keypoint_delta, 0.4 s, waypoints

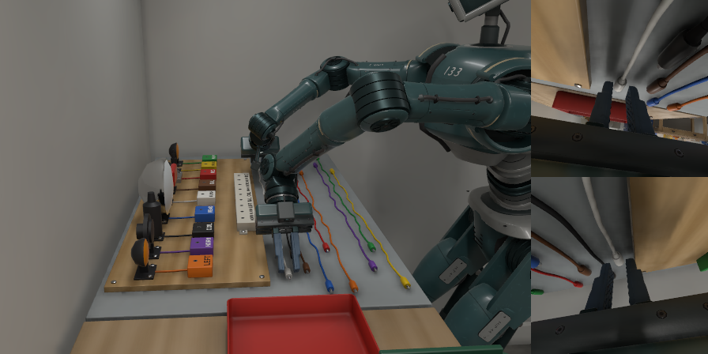R -23 466 1607, -7 70 71, -100 0 -10, 18. L 44 472 930, 8 70 -71, 99 0 11, 18. Base. Camera 494, 0 30 95, 100 0 0

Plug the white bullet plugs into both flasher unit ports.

R500509501500501499500501499 L501510499498500499498500500 B500500500
